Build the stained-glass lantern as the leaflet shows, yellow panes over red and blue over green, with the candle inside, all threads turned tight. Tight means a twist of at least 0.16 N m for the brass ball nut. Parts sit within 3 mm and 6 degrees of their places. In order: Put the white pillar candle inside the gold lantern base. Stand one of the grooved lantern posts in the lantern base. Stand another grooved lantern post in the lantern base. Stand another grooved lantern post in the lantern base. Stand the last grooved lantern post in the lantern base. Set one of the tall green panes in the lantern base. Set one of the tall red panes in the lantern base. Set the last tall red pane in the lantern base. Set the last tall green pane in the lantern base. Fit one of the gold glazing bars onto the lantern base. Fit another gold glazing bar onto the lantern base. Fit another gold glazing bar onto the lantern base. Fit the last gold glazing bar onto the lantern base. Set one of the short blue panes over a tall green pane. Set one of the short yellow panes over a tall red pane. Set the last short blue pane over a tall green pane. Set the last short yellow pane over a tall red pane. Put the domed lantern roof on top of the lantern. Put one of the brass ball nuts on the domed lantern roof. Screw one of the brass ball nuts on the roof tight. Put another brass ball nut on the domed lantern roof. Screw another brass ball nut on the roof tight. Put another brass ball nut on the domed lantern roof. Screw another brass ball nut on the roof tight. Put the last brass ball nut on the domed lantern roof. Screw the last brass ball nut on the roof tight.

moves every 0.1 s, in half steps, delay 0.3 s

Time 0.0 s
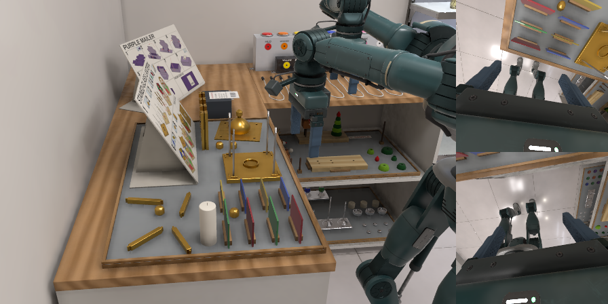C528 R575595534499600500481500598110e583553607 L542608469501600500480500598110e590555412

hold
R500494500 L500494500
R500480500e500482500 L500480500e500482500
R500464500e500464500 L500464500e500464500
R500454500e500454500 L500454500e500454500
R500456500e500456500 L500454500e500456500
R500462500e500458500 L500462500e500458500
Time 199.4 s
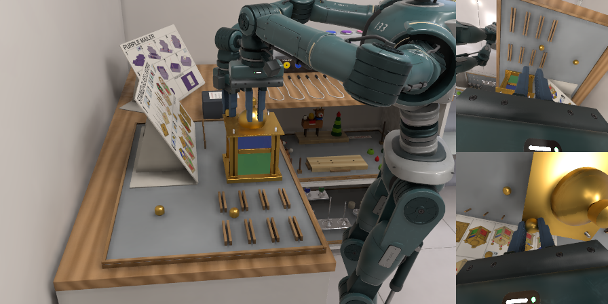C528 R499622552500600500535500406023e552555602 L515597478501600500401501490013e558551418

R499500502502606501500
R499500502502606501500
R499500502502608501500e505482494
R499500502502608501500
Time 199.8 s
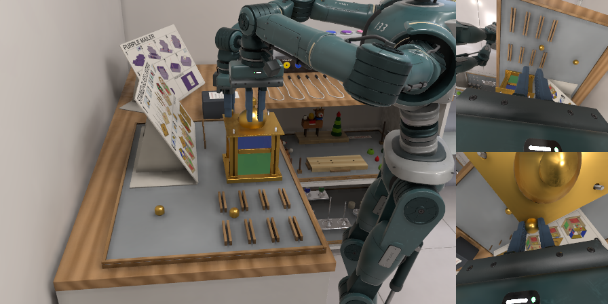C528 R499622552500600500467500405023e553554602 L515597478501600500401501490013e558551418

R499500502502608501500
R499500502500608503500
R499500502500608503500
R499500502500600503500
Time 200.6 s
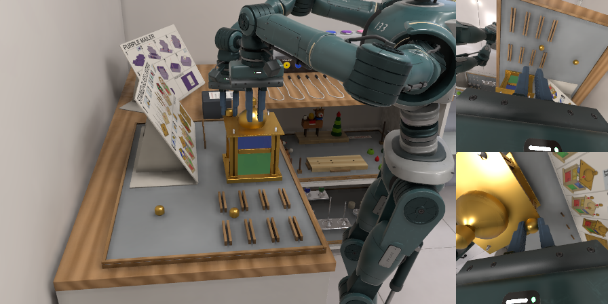C528 R499622552500600500405500531023e553548599 L515597478501600500401501490013e558551418

R499502502500456500510
R499502502500410500500
R500500500500392500500
R501500498500390500500
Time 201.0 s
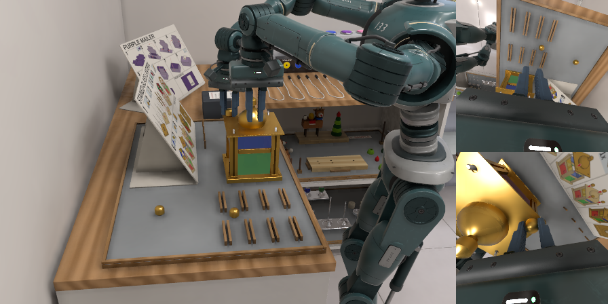C528 R499622552500600500409500541023e553548598 L515597478501600500401501490013e558551418

R501500498500390500500
R500500500501390498500
R500500500501390498500
R501500498500390500500
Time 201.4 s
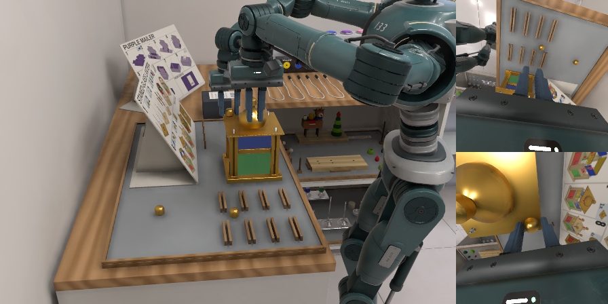C528 R499623552500600500404500471033e553551600 L515597478501600500401501490013e558551418

R500500500500392500500e501504506
R500500500500392500500
R501500498498390499500
R500500500500390497500
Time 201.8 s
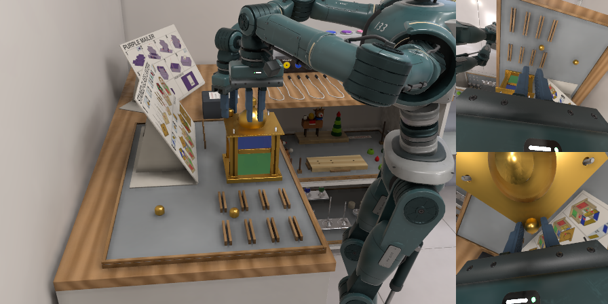C528 R499622552499600500464500407033e552554602 L515597478501600500401501490013e558551418

R500500500500390500500
R500500500500390500500
R500502500500390500500
R498500499500390500500
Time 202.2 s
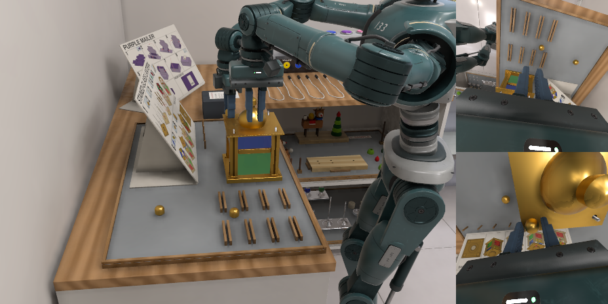C528 R499623552500600500532500405033e552555602 L515597478501600500401501490013e558551418

R500500500500390500500
R500500500500390500500
R500500500500390500500
R500500500500390500500
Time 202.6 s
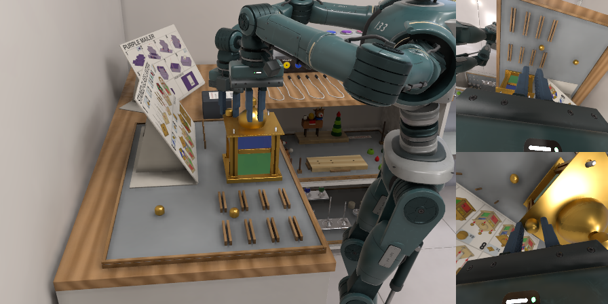C528 R499623552500600500594500467033e552558603 L515597478501600500401501490013e558551418

R500500500500392500500
R500500500501392498500
R500500500501390498500
R501500498500390500500e500498500
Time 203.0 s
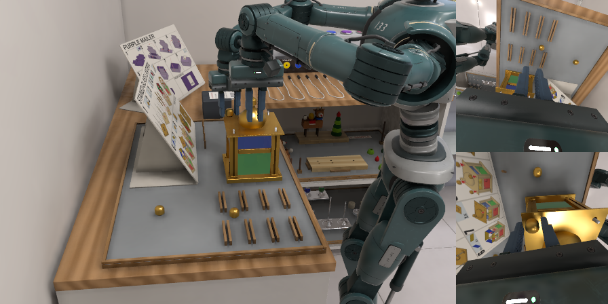C528 R499623552499600500593500536033e552559604 L515597478501600500401501490013e558551418

R500500500500390500500
R500500500500390500500
R500500500498390499500
R500500500500398500500
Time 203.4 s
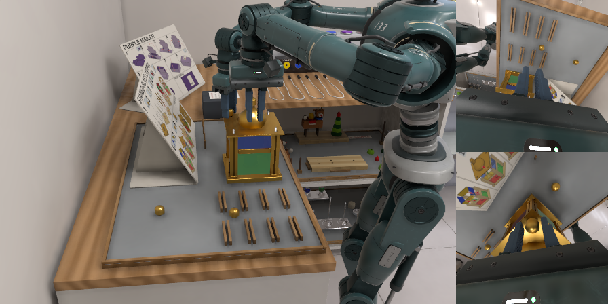C528 R499623552500600500530500595033e552560604 L515597478501600500401501490013e558551418

R500500500500436500500
R501500498500474500500
R500500500
hold
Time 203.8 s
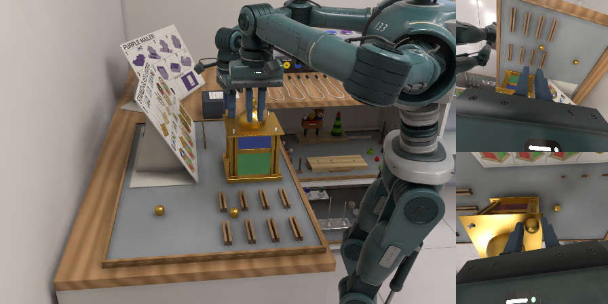C528 R499623552500600500463500593033e552561604 L515597478501600500401501490013e558551418

R500500500500508500486
R500500500500546500500
R500500500500586500500
R501500498500606500500
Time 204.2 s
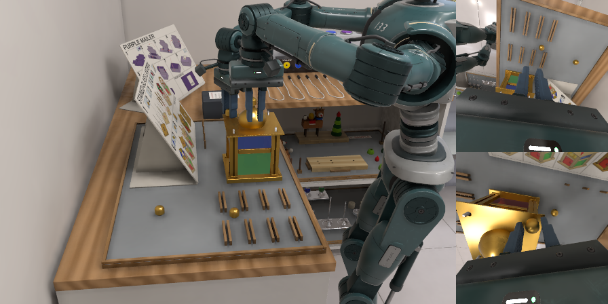C528 R499623552500600500453500588033e552562604 L515597478501600500401501490013e558551418

R501500498500610500500
R501500498500610500493
R501500498500610500500
R501500498500610500504
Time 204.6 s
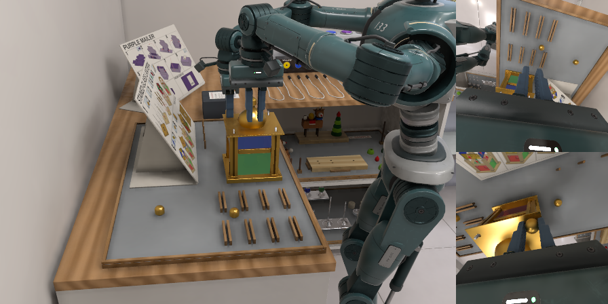C528 R499623552500600500513500599024e552561604 L515597478501600500401501490013e558551418

R501500498500608500500e499488494
R501500498500608500500
R501500498500610500500
R501500498500610500500
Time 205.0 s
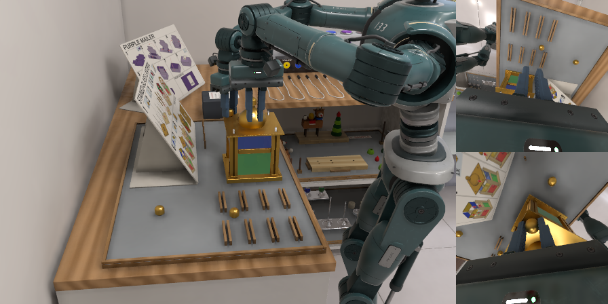C528 R499623552500600500574500567024e552560604 L515597478501600500401501490013e558551418

R500500497500610500500
R500500497500610500500
R500500497499610502500
R498500499499610502500
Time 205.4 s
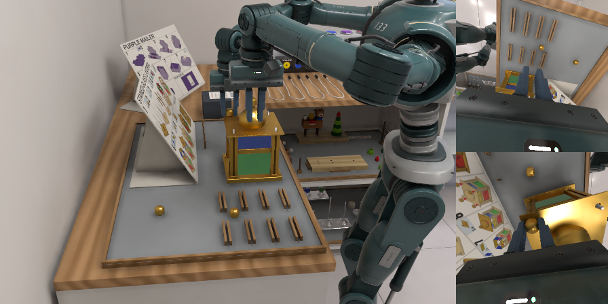C528 R499623552500600500599500484024e552558603 L515597478501600500401501490013e558551418

R498500499500610500500
R498500499500610500500e501486493
R498500499500610500500
R498500499502610501500
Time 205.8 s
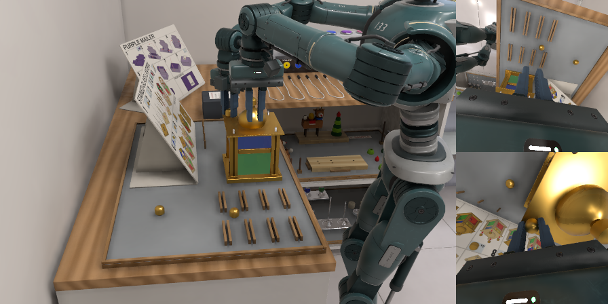C528 R499623552500600500557500418024e552557602 L515597478501600500401501490013e558551418

R498500499502610501500
R498500499502610501500
R498500499500610500500
R497500500499608502500
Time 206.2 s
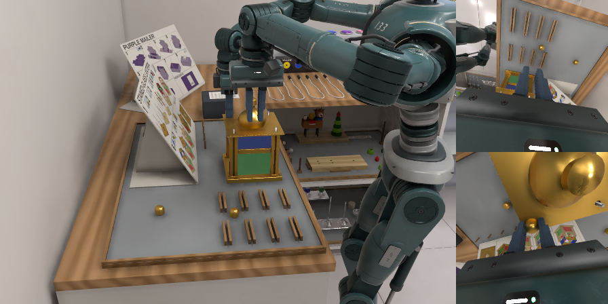C528 R499623552500600500490500400024e552554602 L515597478501600500401501490013e558551418

R497500500500608503500
R497500500502610501500
R499500502500610500500
R499500502499610502500e503480492
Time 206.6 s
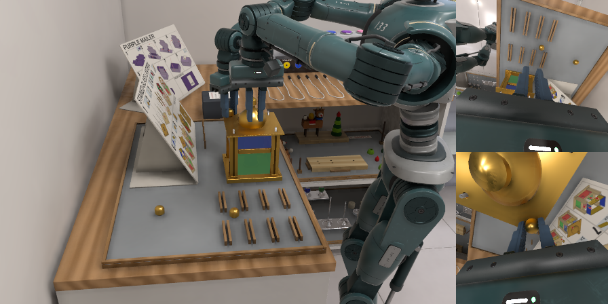C528 R499623552500600500422500437024e553552601 L515597478501600500401501490013e558551418

R499500502499604502500
R499500502500566500500
R499500502502526501500
hold
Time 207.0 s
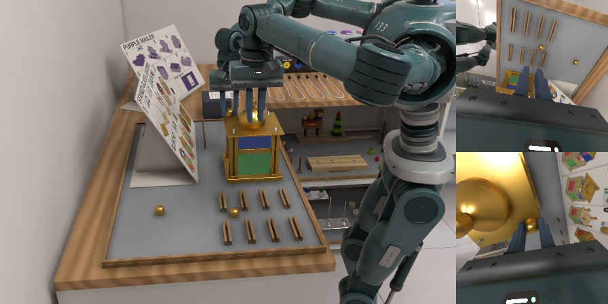C528 R499623552500600500402500522024e553548599 L515597478501600500401501490013e558551418

R499500502500500500500
hold
hold
R499500502500454500510
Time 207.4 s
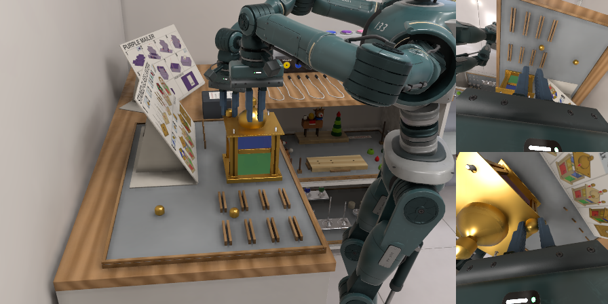C528 R499623552500600500409500541024e553548599 L515597478501600500401501490013e558551418

R499500502500410500500
R501502498500392500500
R501500498500390500500
R501500498501390498500
R498500499501390498500
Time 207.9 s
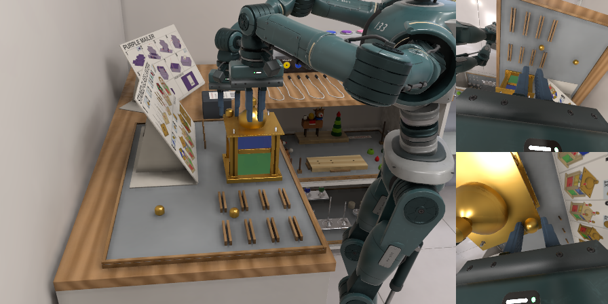C528 R499623552500600500400500491034e553550600 L515597478501600500401501490013e558551418

R500502500500390500500
R501500498500390500500
R500500500500390500500
R500500500500390500500
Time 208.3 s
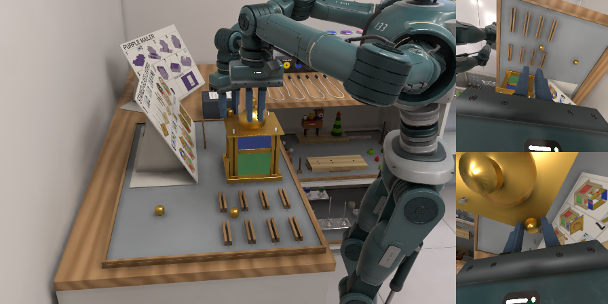C528 R499623552500600500438500422034e552553601 L515597478501600500401501490013e558551418

R500500500500392500500
R501500498500390500500
R500500500500390500500
R500500500500390500500
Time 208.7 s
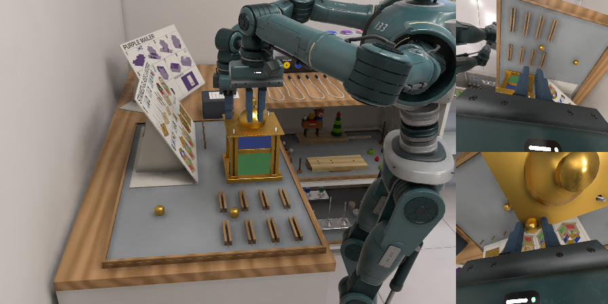C528 R499623552500600500503500400034e552555602 L515597478501600500401501490013e558551418

R500500500500392500500
R500500500501390498500
R500500500501390498500e500502497
R500500500498390499500
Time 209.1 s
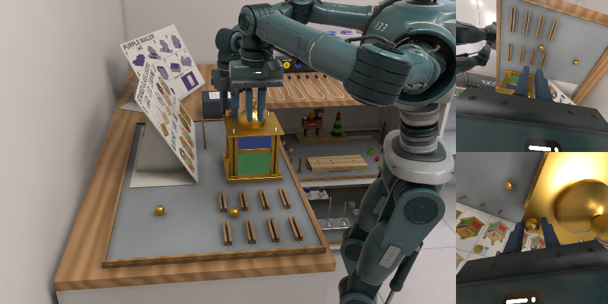C528 R499623552499600500574501433034e552557603 L515597478501600500401501490013e558551418

R500500500500390500500
R500500500500390500500
R501500498500390500500
R500500500500392500500
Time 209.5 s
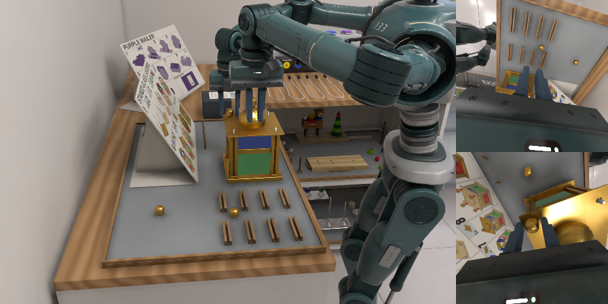C528 R499623552500600500599500516034e552559603 L515597478501600500401501490013e558551418

R500500500500392500500
R500500500501390498500
R500500500501390498500
R500500500500390500500
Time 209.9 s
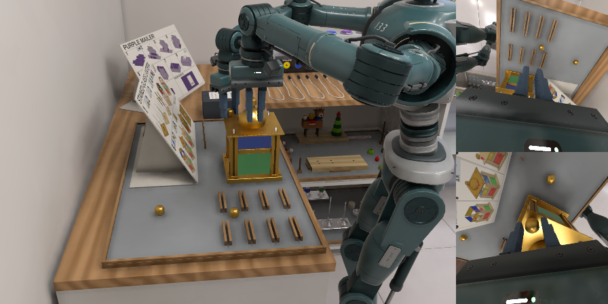C528 R499623552499600500557500582034e552560604 L515597478501600500401501490013e558551418

R500500500500390500500
R500500500500398500500
R500500500500436500500
R500500500500474500500
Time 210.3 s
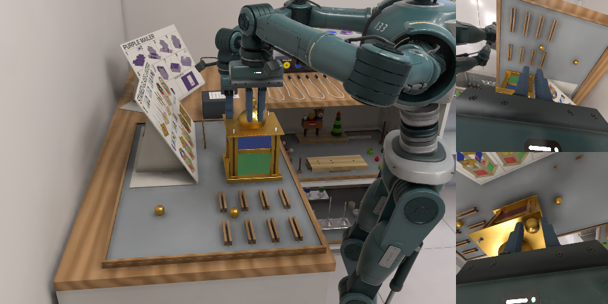C528 R499623552500600500480500598034e552562604 L515597478501600500401501490013e558551418

hold
hold
R500502500500546500485
R500502500500590500500e500492497
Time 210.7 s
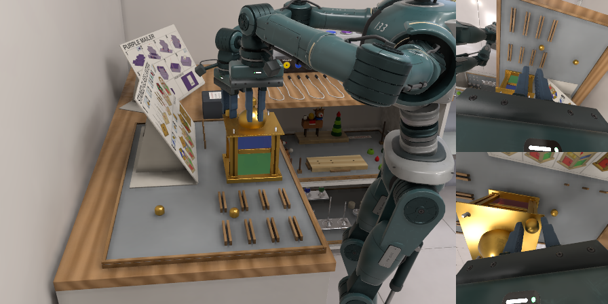C528 R499623552500600500452500588034e552562604 L515597478501600500401501490013e558551418

R500500500500608500500
R501498498500610500500
R501498498500610500500
R501498498500610500492
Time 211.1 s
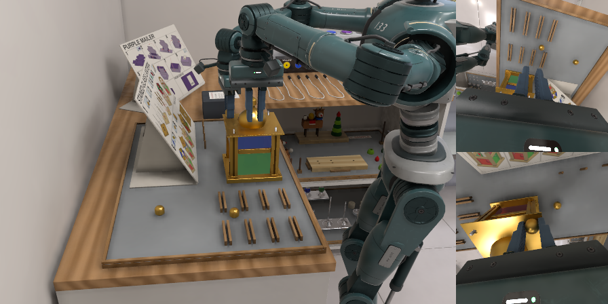C528 R499623552500600500492500600024e552562604 L515597478501600500401501490013e558551418

R501498498500610500500
R501498498500610500500
R500500500500610500500
R500500500500610500500e499486494
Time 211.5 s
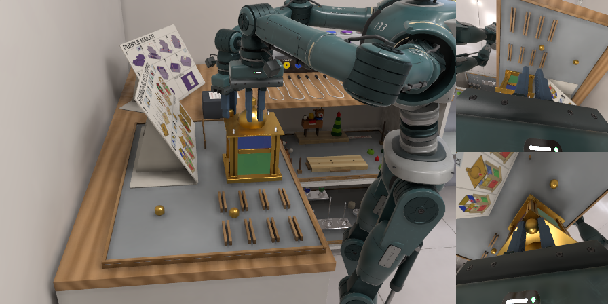C528 R499623552500600500566500575024e552561603 L515597478501600500401501490013e558551418

R498500499502610501500
R498500499502610501500
R498500499499610502500
R498500499499610502500
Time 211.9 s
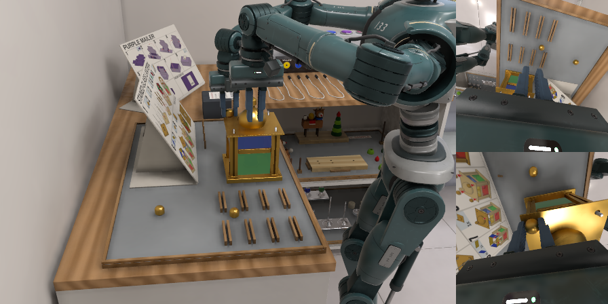C528 R499623552500600500600500504024e552559603 L515597478501600500401501490013e558551418

R498500499502610501500
R498500499502610501500
R498500499500610503500
R498500499500610503504
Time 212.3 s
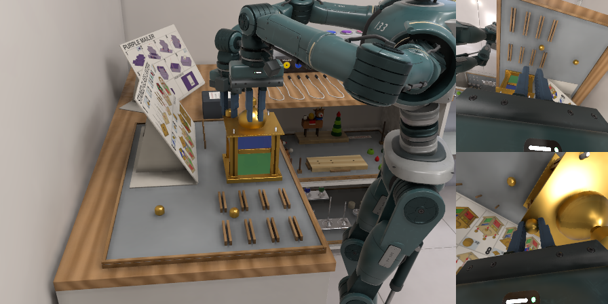C528 R499623552500600500565500424024e552557602 L515597478501600500401501490013e558551418

R498500499500610500500
R500500500500608500500
R500500500502610501500
R500500500502610501500
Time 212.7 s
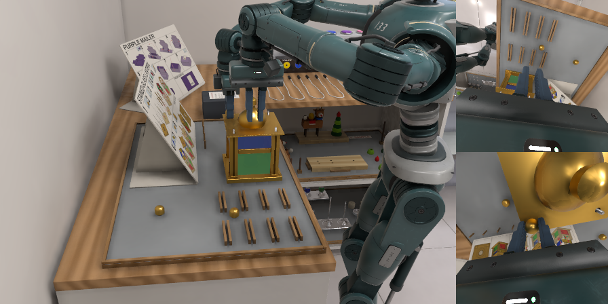C528 R499623552500600500490500400024e552555602 L515597478501600500401501490013e558551418

R500500500500610500500
R499500502500610500500e502484491
R499500502500610500500
R499500502500610500500
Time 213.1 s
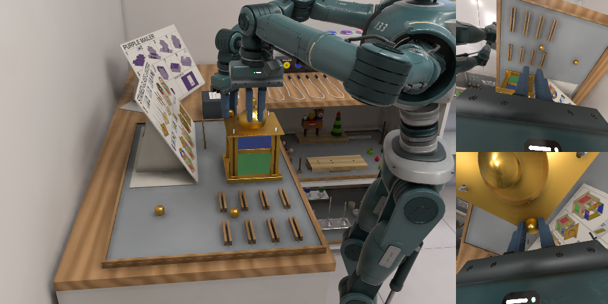C528 R499623552500600500422500437024e552553601 L515597478501600500401501490013e558551418

R499500502502610501500
R499500502502602501500
R499500502500564500500
R499500502500526500500
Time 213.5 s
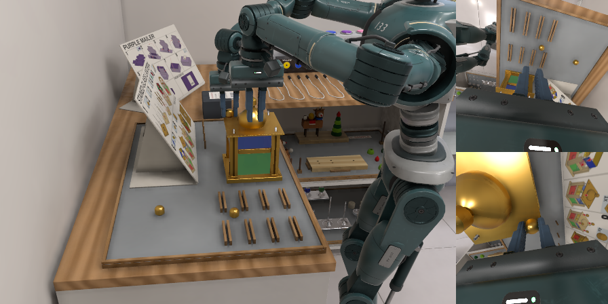C528 R499623552500600500401500513024e553550599 L515597478501600500401501490013e558551418

hold
hold
R499500502500454500510
R499500502500408500509
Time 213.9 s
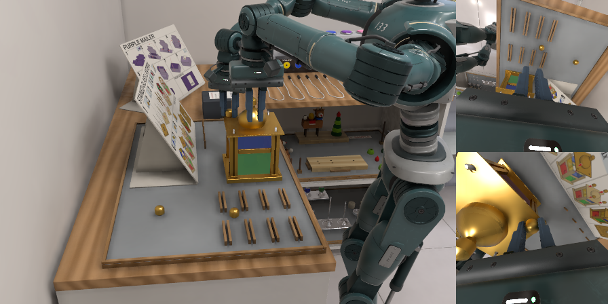C528 R499623552500600500409500541024e553549599 L515597478501600500401501490013e558551418

R500500500500388500500
R501500498500388500500
R501500498500388500500
R500500500500388500500
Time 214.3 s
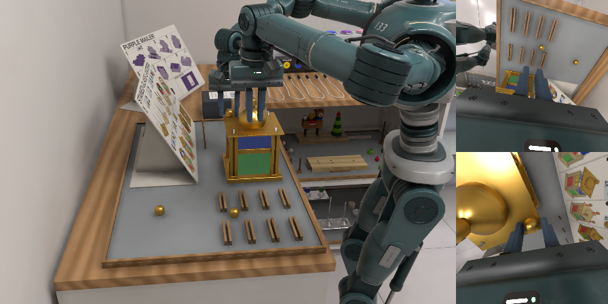C528 R499623552500600500401500490033e553551600 L515597478501600500401501490013e558551418

R500500500500388500500
R500500500500388500500
R501500498500388500500
R501502498500390500500
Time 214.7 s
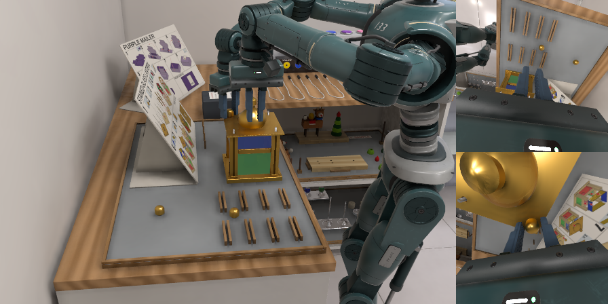C528 R499623552500600500432500427033e553553601 L515597478501600500401501490013e558551418

R500500500500390500500
R500500500501388498500e500502497
R500500500501388498500
R498500499500388500500
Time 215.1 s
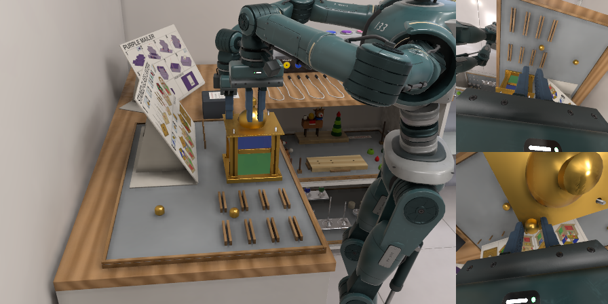C528 R499623552500600500506500400033e552556602 L515597478501600500401501490013e558551418

R500500500500388500500
R500500500500388500500
R500500500500390500500
R500500500500390500500
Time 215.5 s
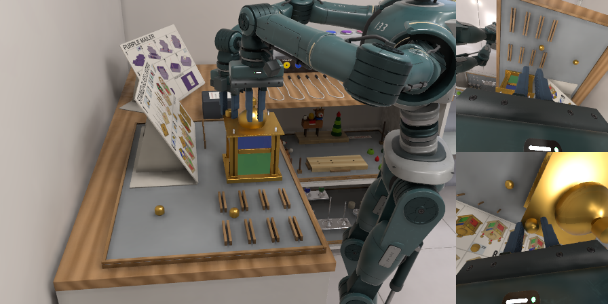C528 R499623552500600500577500436033e552557602 L515597478501600500401501490013e558551418

R500500500498388499500
R500500500501388498500
R500500500500388500500
R501500498500388500500
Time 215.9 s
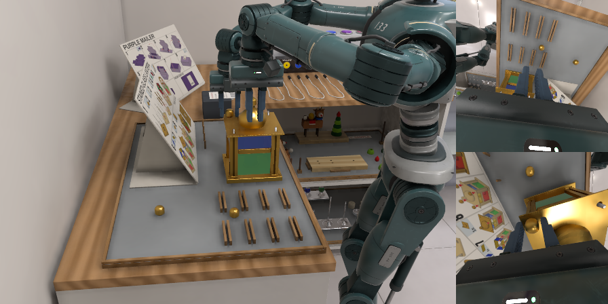C528 R499623552500600500599500512033e552559603 L515597478501600500401501490013e558551418

R500500500500388500500
R500500500500396500500
R500500500500434500500
hold
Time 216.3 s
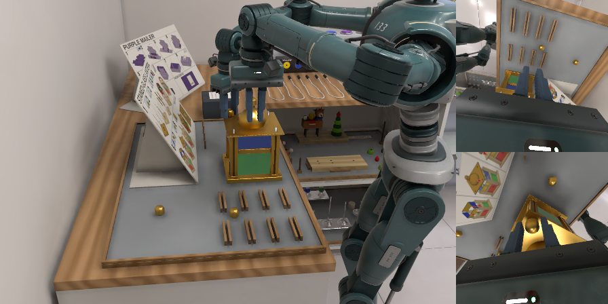C528 R499623552500600500550500587033e552561604 L515597478501600500401501490013e558551418

hold
hold
R500500500500546500486
R500500500500590500500
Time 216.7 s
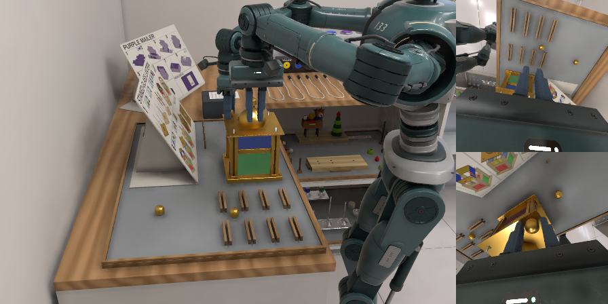C528 R499623552499600500523500597033e552562604 L515597478501600500401501490013e558551418

R500500500500610500500e499486494
R498500499500612500500
R500500500500612500500
R500500500500612500492
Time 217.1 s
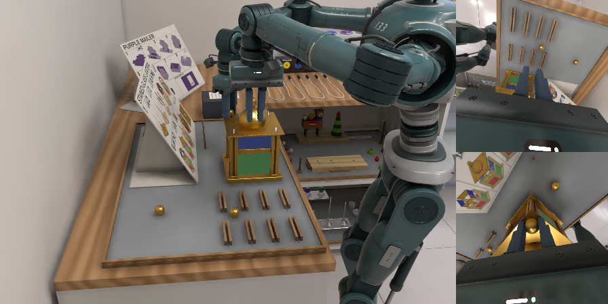C528 R499623552500600500568500573024e552560604 L515597478501600500401501490013e558551418

R500500500500612500500
R500500500500612500500
R500500500500612500500
R500500500500612500500
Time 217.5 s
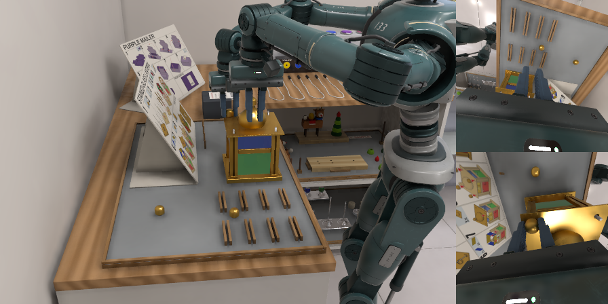C528 R499623552500600500600500500024e552559603 L515597478501600500401501490013e558551418

R500500500500612500500
R500500500502610501500
R500500500502610501500
R500500500502612501500
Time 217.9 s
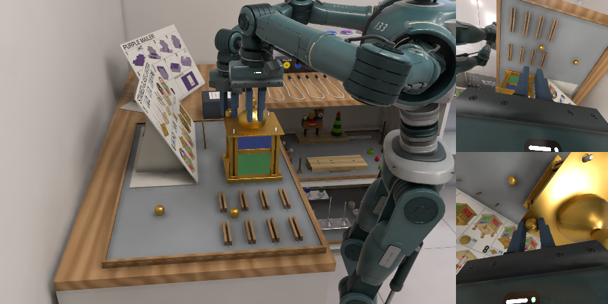C528 R499623552500600500568500427024e552557603 L515597478501600500401501490013e558551418

R500500500502612501500
R500500500502608501500e502484494
R500500500500582500500
R500500500500466500500
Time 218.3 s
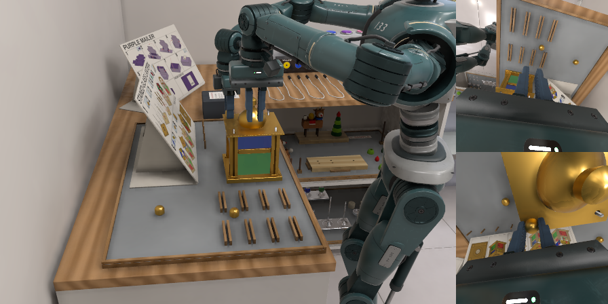C528 R499623552500600500495500400024e552556602 L515597478501600500401501490013e558551418

hold
R500500500500470500504
hold
hold
